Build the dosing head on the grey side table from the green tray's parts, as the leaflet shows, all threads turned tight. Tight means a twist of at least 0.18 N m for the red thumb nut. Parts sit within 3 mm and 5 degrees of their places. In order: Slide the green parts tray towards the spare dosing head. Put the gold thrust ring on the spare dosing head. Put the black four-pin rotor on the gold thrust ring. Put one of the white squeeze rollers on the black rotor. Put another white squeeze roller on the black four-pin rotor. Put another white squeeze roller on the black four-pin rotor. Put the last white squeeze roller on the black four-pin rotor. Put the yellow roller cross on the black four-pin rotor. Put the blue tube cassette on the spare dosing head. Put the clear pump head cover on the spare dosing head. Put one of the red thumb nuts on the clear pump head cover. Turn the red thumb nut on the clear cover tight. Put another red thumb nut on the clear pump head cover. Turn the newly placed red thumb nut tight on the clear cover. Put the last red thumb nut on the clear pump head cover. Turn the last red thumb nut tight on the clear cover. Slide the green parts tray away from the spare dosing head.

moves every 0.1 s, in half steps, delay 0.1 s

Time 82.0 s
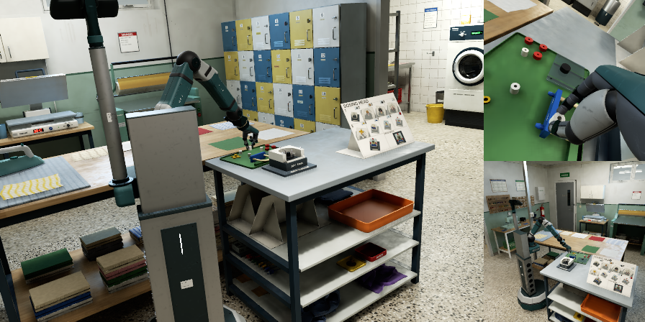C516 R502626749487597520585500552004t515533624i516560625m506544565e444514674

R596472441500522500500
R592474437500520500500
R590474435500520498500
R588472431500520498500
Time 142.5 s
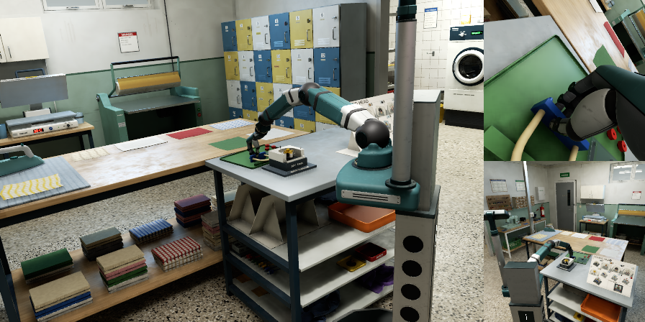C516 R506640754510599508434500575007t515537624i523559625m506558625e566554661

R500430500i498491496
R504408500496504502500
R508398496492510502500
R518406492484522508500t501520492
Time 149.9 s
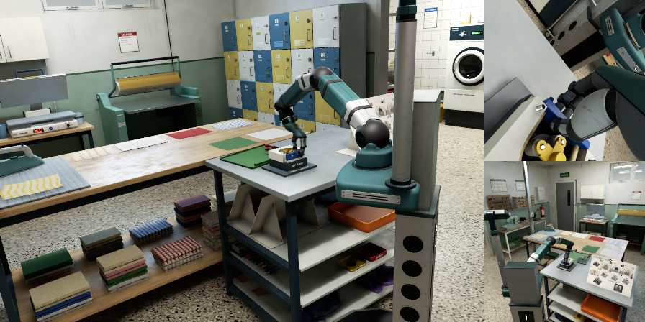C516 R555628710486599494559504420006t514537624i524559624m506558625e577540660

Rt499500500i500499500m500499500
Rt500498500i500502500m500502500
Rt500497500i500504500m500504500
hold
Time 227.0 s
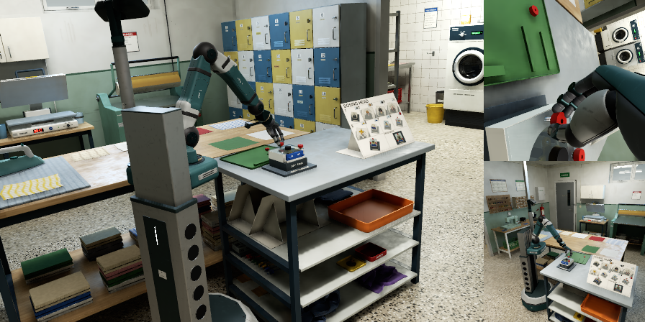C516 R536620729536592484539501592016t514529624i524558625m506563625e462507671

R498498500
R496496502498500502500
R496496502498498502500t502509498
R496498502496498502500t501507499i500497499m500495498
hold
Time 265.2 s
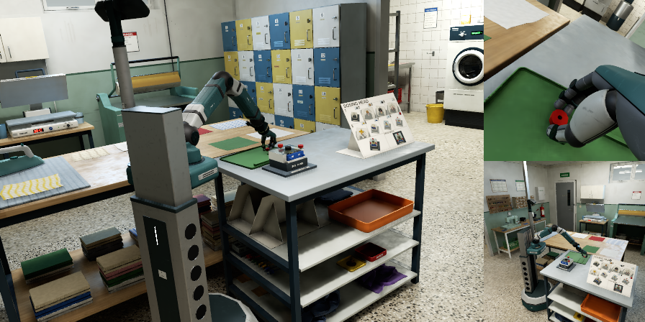C516 R523645799482595524581500558023t515528624i524566625m507565625e474539709

Rt500499500i500495500m499500500
Ri500497500
Rt501506499i500499500m500497499
Rt501512497i499498499m500494498
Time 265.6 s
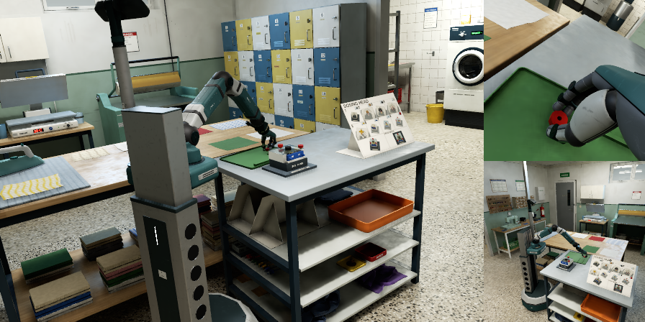C516 R523645799482595524581500558021t515527625i524561626m506564626e474539709

Rt501509498i499499499m500496499
R500498500i499497499m500496499
R500484500t500508498m500495498
R500466498
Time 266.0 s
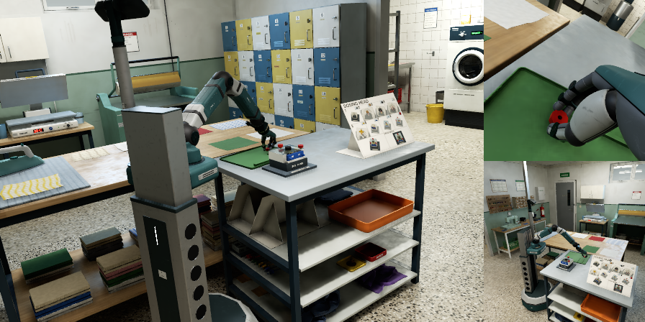C516 R523645799482595524581500558018t515530624i524562625m506564626e474539709

R504444490
R512432478500504500500
R524432452500508500500
R534440428500512500500
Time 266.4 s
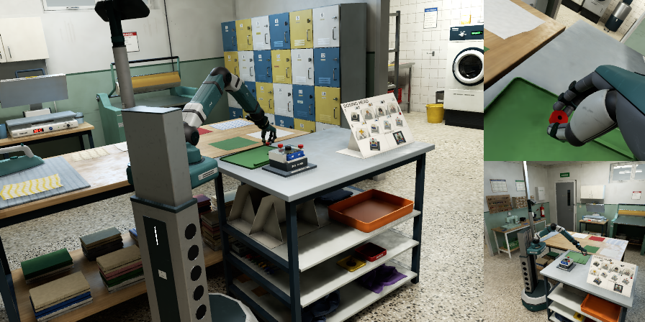C516 R524635797483595525582500557018t515530624i524562626m507563626e473533705

R539454408500514500500
R541468396500516500500t501509498i500496499
R539476392498518500500t501510498m500494498
R537478390498518500500t501511497i499495498
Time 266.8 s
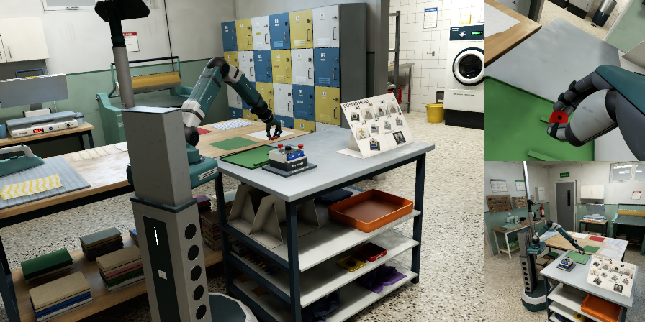C516 R532625779486595527587499549018t515530624i524562626m507563626e472522694

R531478386498518500500
R527478386500518500500
R521478384500520500500
R517478384498520500500
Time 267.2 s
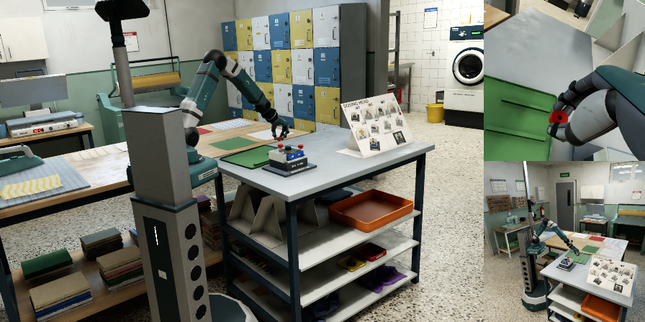C516 R538620757489595528593500537018t515530624i524562625m507563626e470514682

R511478384498518502500
R507476384498520500500
R501476382498520500500
R497476382498520500500
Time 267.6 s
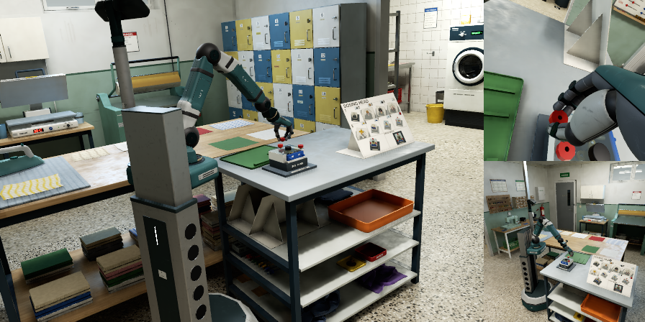C516 R541616733493595530597500524018t515530624i524562625m507563626e464507669

R491480388498520500500
R487488394498520500500
R487506414498516500500
R490524436498512500500
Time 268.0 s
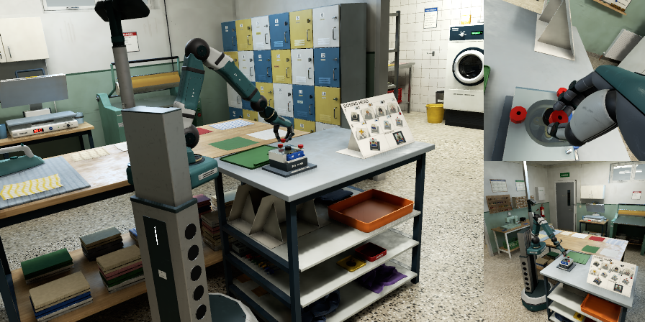C516 R539612711497595530600500510018t515530624i524562625m507563626e455502659

R496534464
R500534484i500496499m499493497
R502522496
hold
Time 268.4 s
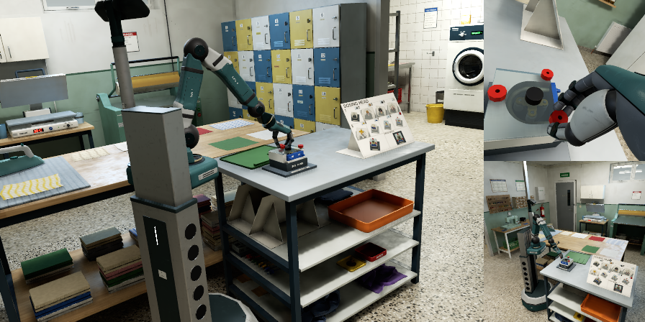C516 R538617702499595530600500504018t515530624i524562625m507563626e456502658

hold
hold
R500504500
R500508500
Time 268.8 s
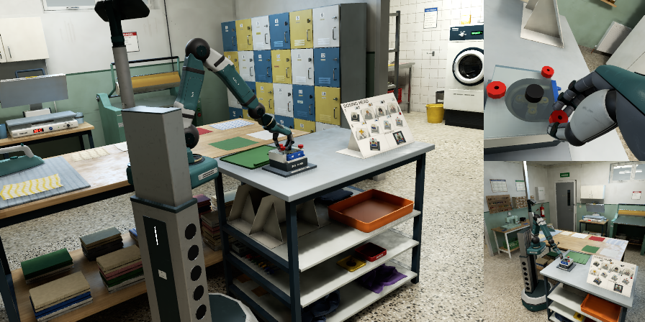C516 R538618702499595530600500504017t515530624i524562625m506563625e457503658

R500510500
R500512500
R500510500
R500506500
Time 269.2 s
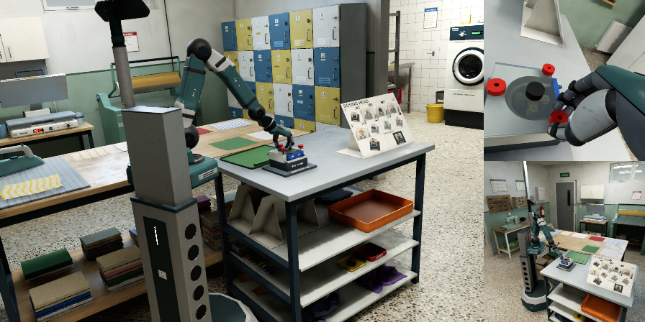C516 R538620702499596530600500504017t515530624i524562625m506563625e459503659

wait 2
Rt500507498i499497499m500496498
Rt500502500i500499500m500499500
Rt500499500i500501500m500501500
Rt500497500i500503500m500503500
Rt500495500i500505500m500505500
hold
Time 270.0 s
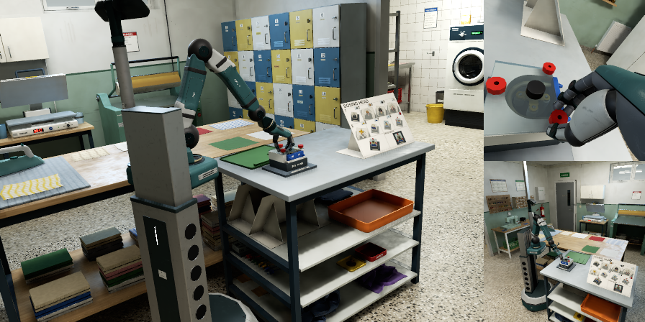C516 R538621702499595530600500505021t516528625i524563625m506565625e459503659

Rt500498500i500504500
hold
R500500502
R500500506494492498500
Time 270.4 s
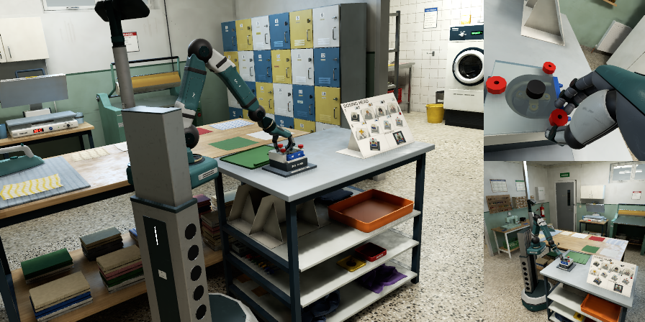C516 R538621702499595530600500504029t516525625i524569625m506569625e459503659

R498498510488482496500
R496498512484476496500
R494498514482474496500
R492500514482472496500
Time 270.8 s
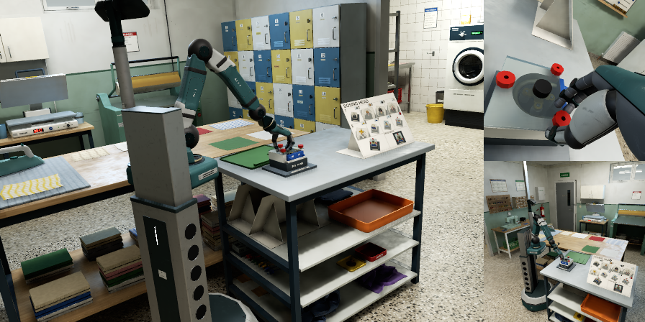C516 R537621704498598521598498517029t516525625i524569625m506569625e459504660

R490500514482472496500
R486500512482472496500
R484498510482472496500
R484498508484474496500
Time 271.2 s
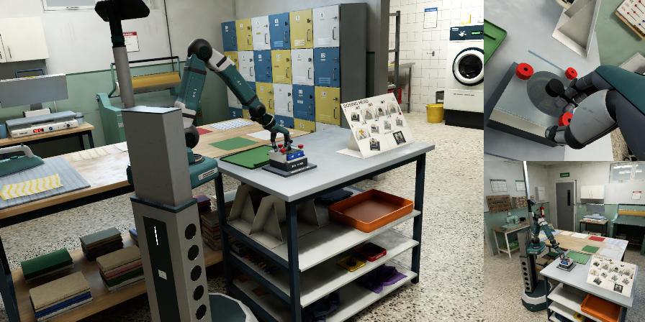C516 R535621705498600507593499537030t516525625i524569625m506570626e459503660

R486500508488480496500
R492500506494488498500m500498499
hold
hold
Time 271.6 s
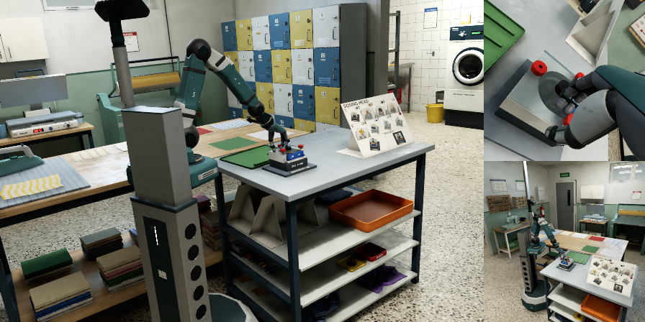C516 R533621706500600500588500548029t516525625i524569625m506569625e457503661

Rt500502500i499499500
Rt500505499i499498500m500499500
Rt501515496i499493498m500494498
Rt500505499i500498500m500498500
Rt501512497i499494499m500494499
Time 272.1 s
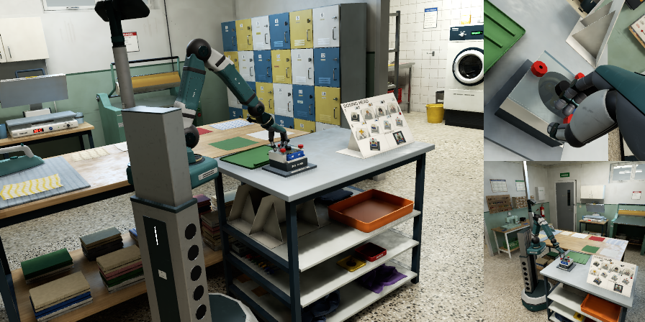C516 R533621707500600500588500548017t516533623i523564624m506566624e457503661

Rt501517494i499491498m499491497
Rt501515495i499492498
R508500486500504500500t499487504i501505502m500501501
R522500468500510500500i501508502m501503502
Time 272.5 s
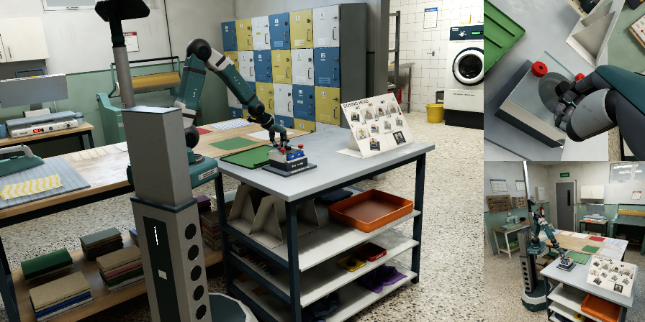C516 R533621707500600500588500548000t517547619i523558623m506563624e458503661

R526498448500514500500
R518502436500516500500
R522502458500512500500m499495499
R538502496500504500500i499493499
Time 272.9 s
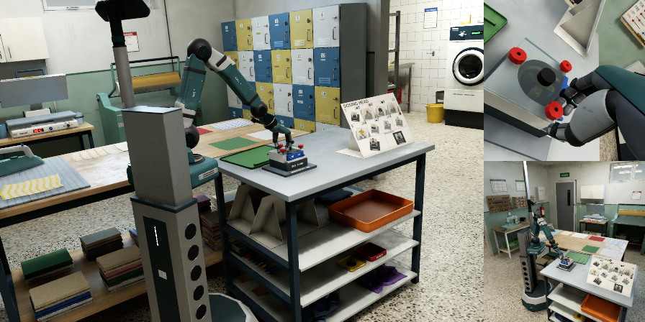C516 R537621698500600501592500540025t516529625i525572626m507567626e458503659

R532500524498496500500i499493499
R500502532498492500500i500498500
R478498536500490500500
R480498542500490500500
